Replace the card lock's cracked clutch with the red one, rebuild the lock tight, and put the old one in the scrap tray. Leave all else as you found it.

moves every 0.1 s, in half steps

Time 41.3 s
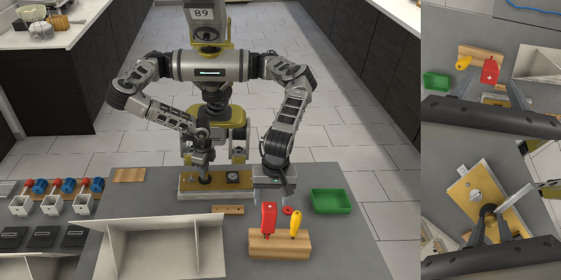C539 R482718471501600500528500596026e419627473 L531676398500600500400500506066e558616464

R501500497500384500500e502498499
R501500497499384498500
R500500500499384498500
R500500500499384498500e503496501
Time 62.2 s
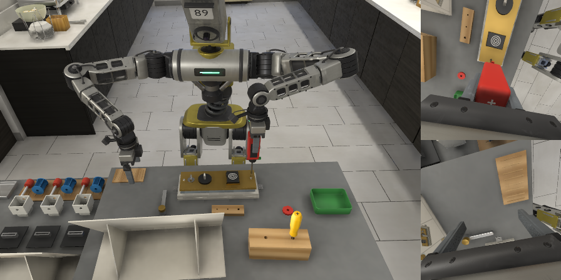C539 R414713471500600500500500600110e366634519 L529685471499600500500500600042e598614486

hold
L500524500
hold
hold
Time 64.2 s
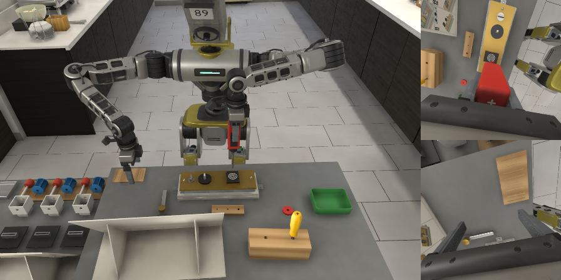C539 R415713471500600501500499600110e366634519 L508672471499600500500500600042e582603478

L393500498e396480458
L393498498e394484468
L394498500e397492476
L396500499e398498482
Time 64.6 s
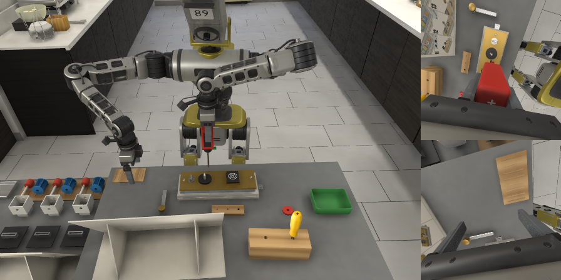C539 R415713471500600501500499600110e366634519 L485672471499600500500500600042e558600471

L397502496e400504486
L402518498e405514490
L416538497
L445550497
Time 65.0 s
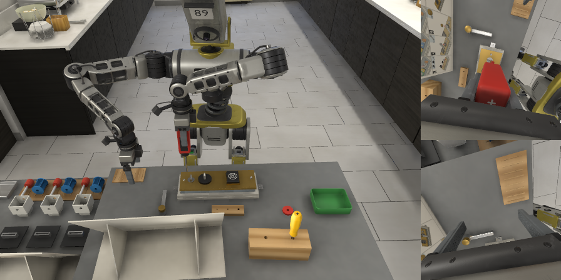C539 R414713471500600501500499600110e366634519 L465677471499600500500500600042e537603469

L477550497
L496530498
L500510500
hold
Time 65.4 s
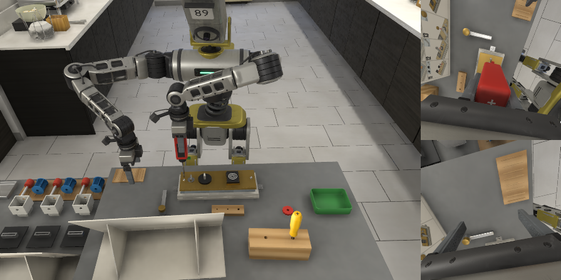C539 R415713471500600500500500600110e366634519 L463683471498600500500500600042e533606468

hold
L498506497
L494516497
L495520498
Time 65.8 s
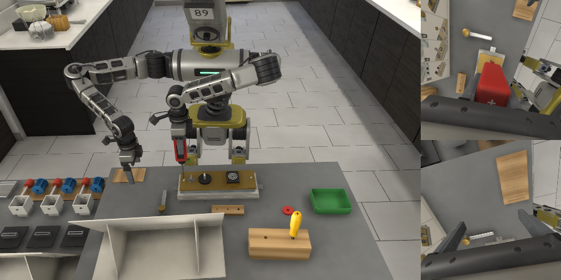C539 R415713471500600500500500600110e366634519 L462686471498600500500500600042e532608468

L497518499
L500516500
L500522500
hold
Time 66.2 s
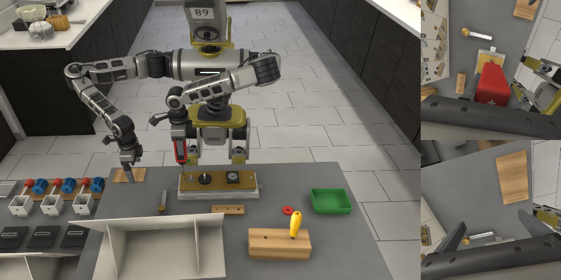C539 R415713471500600500500500600110e366634519 L462686471499600500500500600042e531608468

L499524498
hold
hold
hold
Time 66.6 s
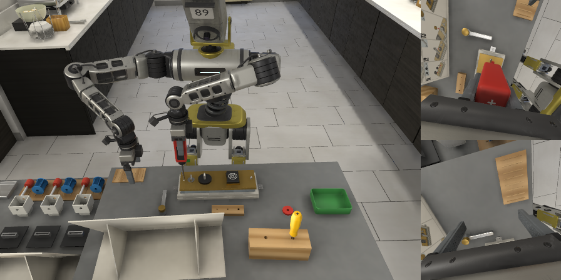C539 R415713471500600500500500600110e366634519 L462686471499600500500500600042e531608468

L499524498
hold
hold
hold
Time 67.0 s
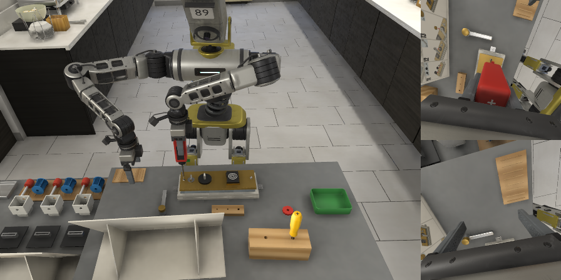C539 R415713471500600500500500600110e366634519 L462686471499600500500500600042e531608468

hold
L499524498
hold
hold
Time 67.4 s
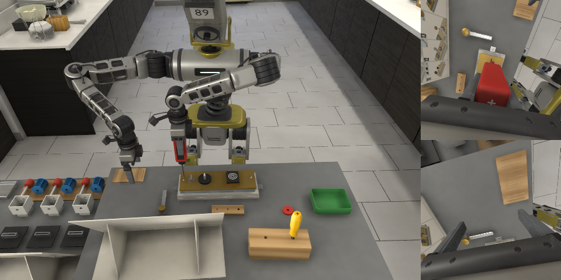C539 R415713471500600500500500600110e366634519 L462686471499600500500500600042e531608468

hold
hold
hold
hold
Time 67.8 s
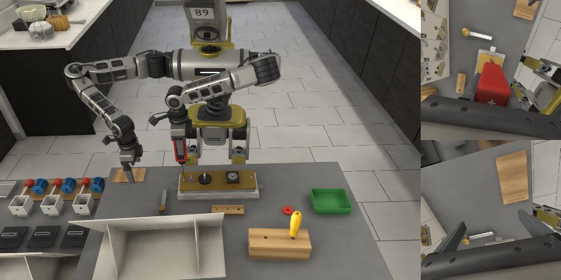C539 R415713471500600500500500600110e366634519 L462686471499600500500500600042e531608468

hold
L499526498
hold
hold
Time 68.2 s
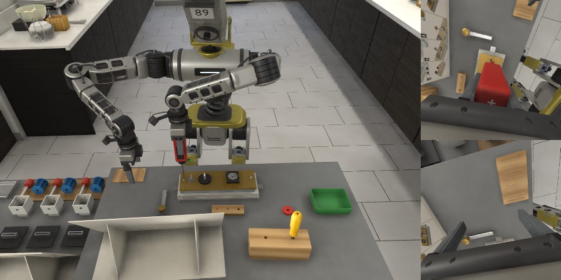C539 R415713471500600500500500600110e366634519 L462685471499600500500500600042e531608468

hold
hold
hold
L500526500
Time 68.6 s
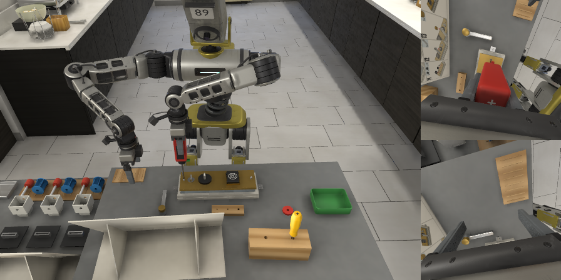C539 R415713471500600500500500600110e366634519 L462685471499600500500500600042e531608468

hold
hold
hold
hold
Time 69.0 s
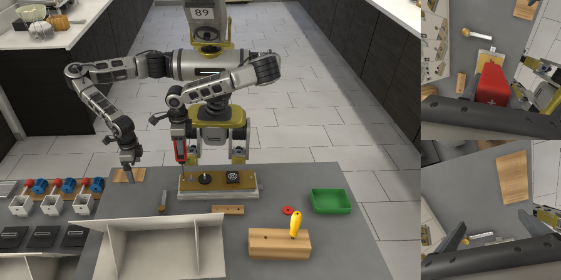C539 R415713471500600500500500600110e366634519 L462685471499600500500500600042e531608468

hold
hold
hold
hold
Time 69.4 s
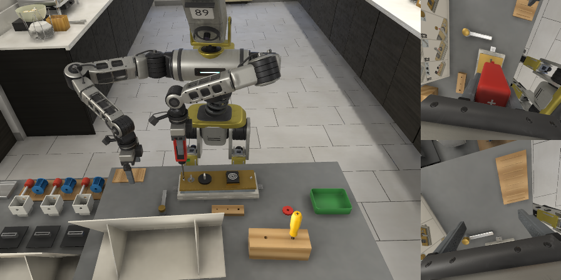C539 R415713471500600500500500600110e366634519 L462685471499600500500500600042e531608468

L499522498
L499512498
L500500500
L500498500
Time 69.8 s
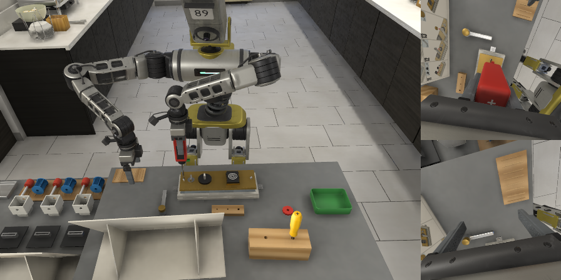C539 R414713471500600500500500600110e366634519 L462685471499600500500500600042e532608468

hold
hold
hold
L502476496499498503500
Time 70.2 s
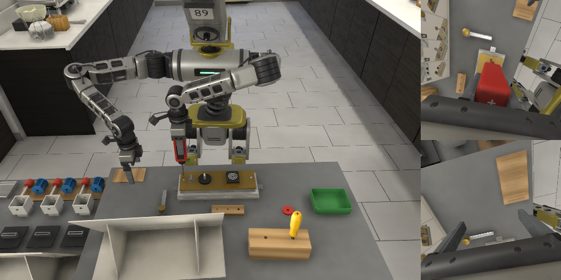C539 R415713471500600500500500600110e366634519 L462685471498600500500500600042e532608468

L510458490499492503500
L536462466500478500500
L561480442502464499500
L574494428500456500500e564492500
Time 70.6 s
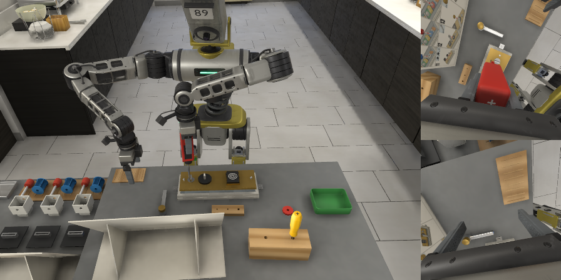C539 R415713471500600500500500600110e366634519 L472678461497600500480499598042e540605468

L576498427500454500500e559492503
L574498428500454500500
L574500428500454500500
L576502427499454498500
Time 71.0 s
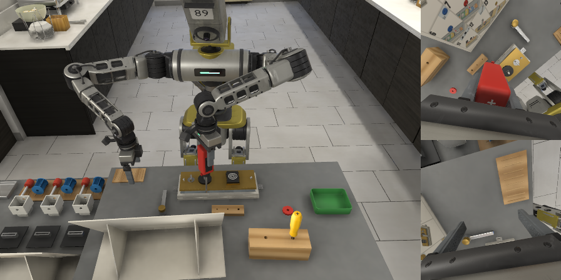C539 R415713471500600500500500600110e366634519 L488679445498600499447499585042e554604468

L574500428499454498500
L574498428500454500500
L575498430500454500500
L575500430500454500500
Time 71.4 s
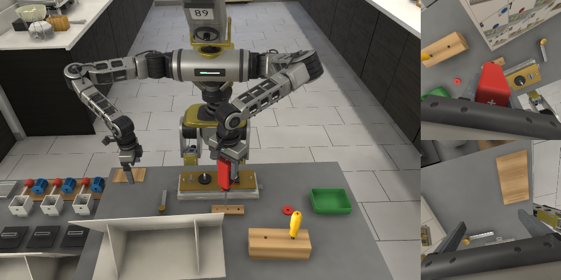C539 R415713471500600500500500600110e366634519 L504679429498600499421499561042e563607468

L574500428499454498500
L574498428499454498500
L572498429498456501500
L574500428498454501500e502514495
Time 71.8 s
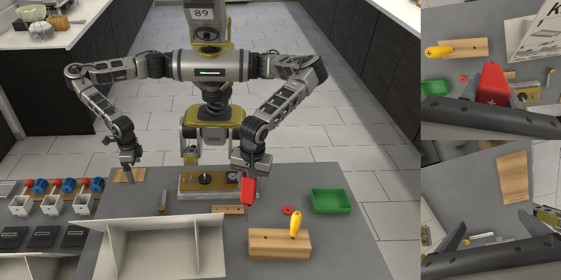C539 R415713471500600500500500600110e366634519 L520679412499600498405499530042e566610468

L573500431499456498500
L558498444499464498500
L544498459500474500500
L522498478500486500500
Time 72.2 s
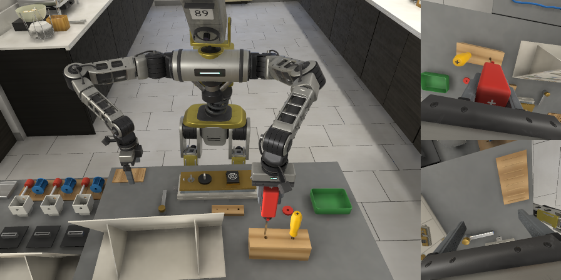C539 R415713471500600500500500600110e366634519 L532679401499600498400499506042e565614466

hold
hold
hold
L500498500
hold
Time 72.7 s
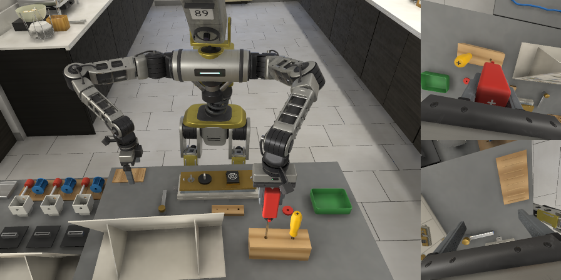C539 R415713471500600500500500600110e366634519 L532679401500600498400500506042e564615466

R512500500 L500504500
R535502501e514492469 L500516500
R563504501e527488446 L500526500
R586506502e537496431 L500528500
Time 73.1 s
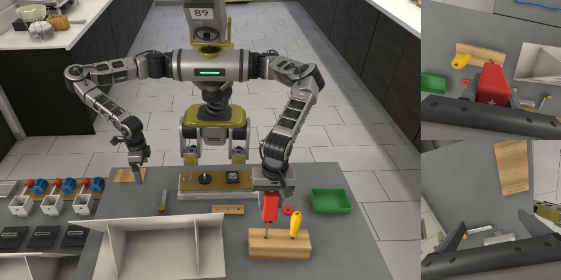C539 R424713471500600500501500600110e369633513 L532683401500600499400500506042e564616465

R600506503e550500419 L499530498
R602506502 L499536498497500499500
R604506501 L501538497
R602506502 L501540497
